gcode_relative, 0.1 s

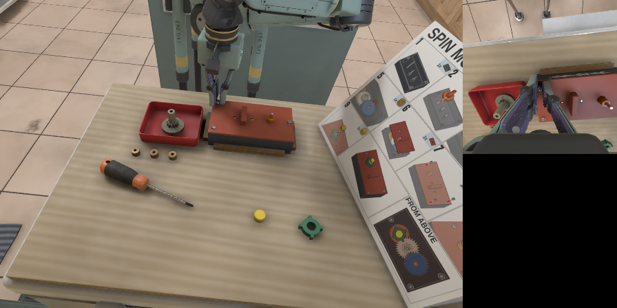R 511 63 81, 0 0 -100, 5 100 0, 8. Base. Camera 1032 135 516, -63 -3 -78, -14 99 7

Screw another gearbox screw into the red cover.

G91 G1 X0.4 Y1.3 Z0.0 A0.0 B0.0 C-12.9 S0.0
